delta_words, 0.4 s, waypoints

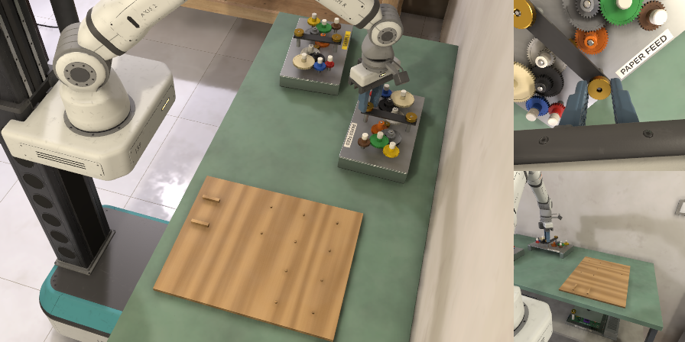R 267 946 1017, 1 100 0, -84 0 -54, 25. Base. Camera 1893, 0 76 65, 100 0 0

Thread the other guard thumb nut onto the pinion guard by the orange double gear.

R down 1 cw 48 close 6
